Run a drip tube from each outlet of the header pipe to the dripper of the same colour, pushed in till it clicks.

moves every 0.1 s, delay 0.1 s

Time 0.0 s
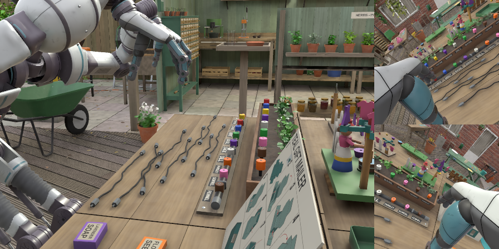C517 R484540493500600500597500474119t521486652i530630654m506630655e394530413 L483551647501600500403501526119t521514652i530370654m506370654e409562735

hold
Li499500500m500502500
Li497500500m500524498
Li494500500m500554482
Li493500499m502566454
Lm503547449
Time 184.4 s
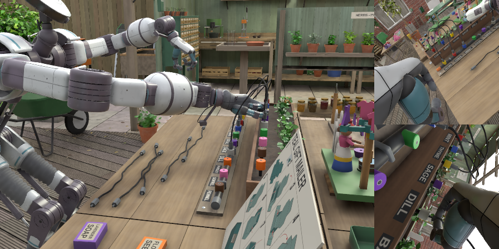C517 R572588571579520443558501581000t525544633i527571636m509555579e436551501 L496568713500600500407500537009t524463633i526421635m508445593e383542789

R499502501t503526484i506474479m500501500
R501503500
R502504500
R502505500e502498502
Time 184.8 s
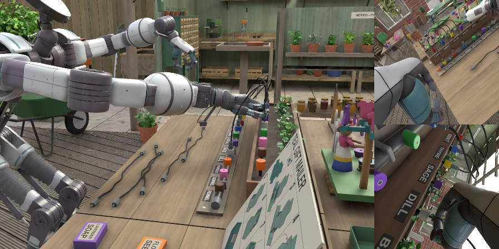C517 R573588571579520443558501581000t525544633i527571636m509556579e436552501 L496568713500600500407500537009t524463633i526421635m508445593e383542789

R501505500
R501506500
R501507500
hold
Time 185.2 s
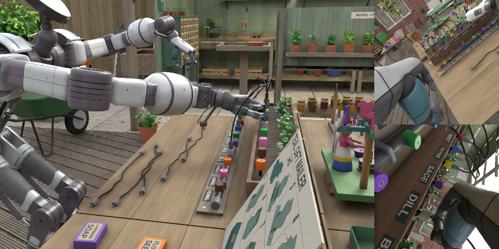C517 R573589571579521443558501581000t524544633i527571636m509556579e436551501 L496568713500600500407500537009t524463633i526421635m508445593e383542788

hold
R500503499t503520489i504479486
R500502499t501507497i501492496
R500501500t500499500i499500500
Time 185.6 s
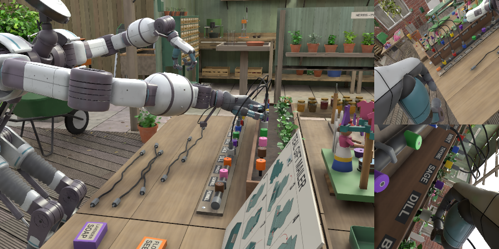C517 R573589571579521443558501581000t524544633i528571636m509556579e436551501 L496568713500600500407500537009t524463633i526421635m508445593e383542788

R500499500i500501500
R500492499t500499500i500501500
R501486498t500499500i500501500
R503484497500500499500t500497500i500503500
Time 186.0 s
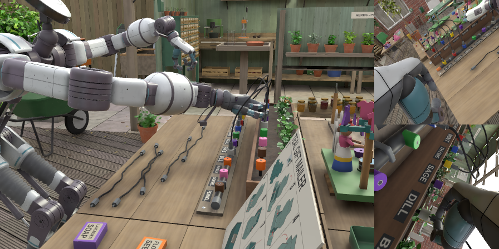C517 R573587571579521443558501581001t524543633i527572636m509556579e436550501 L496568713500600500407500537009t524463633i526421635m508445593e383542788

R504487497501500499500t500495500i499507499m500499504
R503493498t500497500i499505499m500500507
Rm500500507
Rm500500507
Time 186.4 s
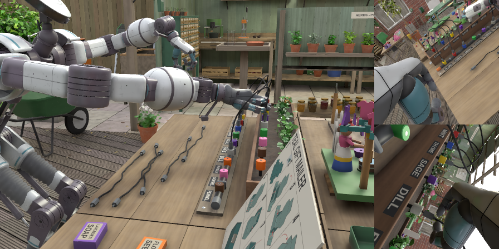C517 R574583570579521443558500581007t524539633i526578635m509555584e436548500 L496568713500600500407500537009t524463633i526421635m508445593e383542788

Rt500503500i500498500m500499508
Rt501506500i501495500
Rt500505500
Ri501495500
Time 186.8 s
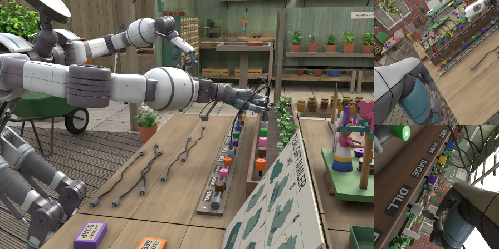C517 R574583570580520443558500581000t524544633i527574635m509554593e436548500 L496568713500600500407500537009t524463633i526421635m508445593e383542788

Rt500502500i500495500
Rt500502500i500495500
Rt500503500i500495500
Rt500504500i501495500
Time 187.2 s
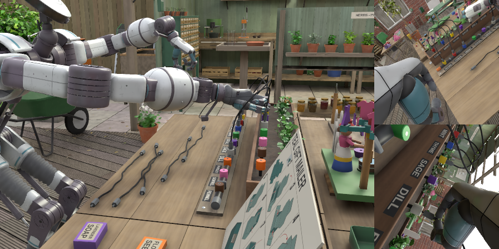C517 R574583570580520443558500581000t524545633i527568636m509554593e436548500 L496568713500600500407500537009t524463633i526421635m508445593e383542788

Rt500504500i501495500
R500503500t500505500i501495499
R500506500t501506497i501494497m500500499
R501509500t502517490i503483489m500500497
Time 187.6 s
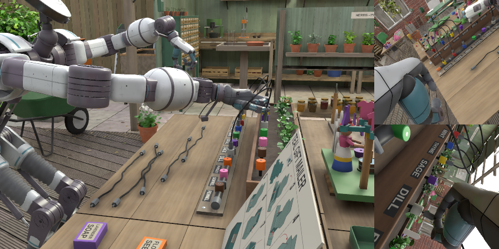C517 R574583570580520443558500581000t524547635i528566637m509554593e436549500 L496568713500600500407500537009t524463633i526421635m508445593e383542788

R501512500t505527482i506475480m500499496e501503502
R501514500t505529480i506473478m500500496
R501515499m500500496
R502516498i506474480m500500496
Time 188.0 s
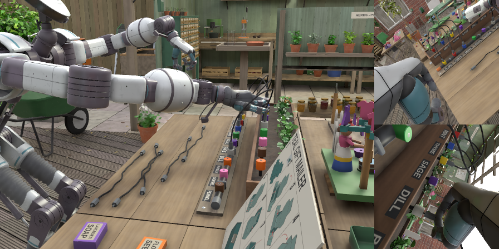C517 R574584570580520443558499581000t524550633i528564635m509554588e436549501 L495568713500600500407500537009t524463633i526421635m508445593e383542789

R502517497m500500496
Rm500500496
Rm500500496
Rm500500496
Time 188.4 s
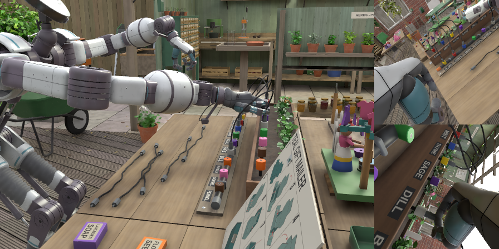C517 R574585570580520443558499581000t524550633i528564635m509554583e436550501 L495568713500600500407500537009t524463633i526421635m508445593e383542789

hold
R501512499m500501498
R501506500t503518488i504483487m500500502
R500499500t501501497i500500497m500500507 L502501498
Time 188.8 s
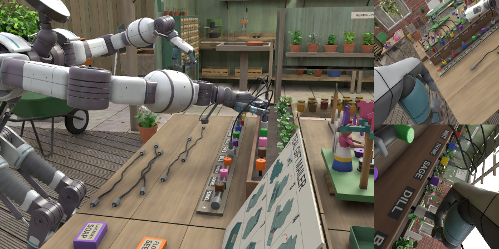C517 R574585570580520443558499581000t524550633i528564635m509555580e436550501 L495568713500600500407500537009t524463633i526421635m508445593e383542789

R500499500t500488501i498513500m499499511 L502502492
R499500501t500486502i498516501m499499509 L501502482500499500500
R494499505t500487502i498515502m500500506 L501502466
R486497510t500494501i499505501 L500503452499499500500
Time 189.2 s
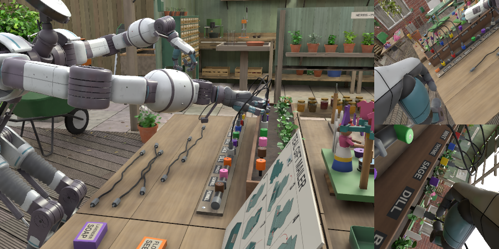C517 R573585571579521443558500581007t524539634i526578635m508553591e436549501 L496568708500600500407500536009t524463633i526421635m508445593e385542788

R471494518t500499500e496493494 L501505443498499501500
R457491524t500502500i500498500e494491491 L501505440e541493484
R447488527e493492490 L500505439498499501500
R442489523e491494488 L500504439498499500500
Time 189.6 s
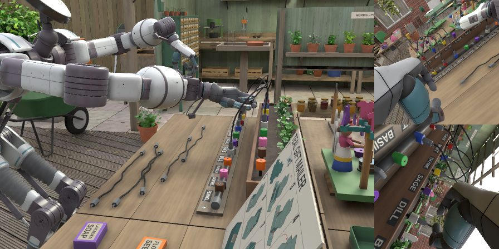C517 R556581580580520443558500581010t524537634i526580636m509554593e434547497 L497570680499600497406500535009t524463633i526421635m508445593e406539781

R441489509500501501500e485493481 L500507439497499501500
R441490492501502502500e479492476 L500507440497499501500
R445490476504506505500e473490470 L500508439497498501500
R450490466508509509500e471489471 L501508439497498500500
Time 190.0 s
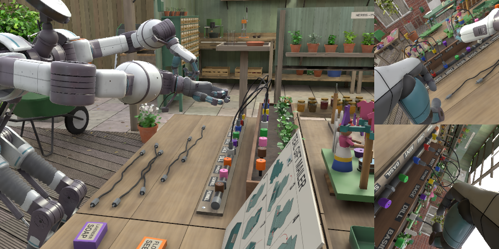C517 R531577578577524441560500580009t524537634i526580636m509554593e425543487 L498573654497600493406499533009t524463633i526421635m508445593e425536770

R455491461510512512500e470488471 L501509440497499500500
R459492460512513513500e470488474 L501511441497499501500
R462492459514514514500e469490475 L501512441497498501500
R465492458515515514500e468490476 L501513440497498500500
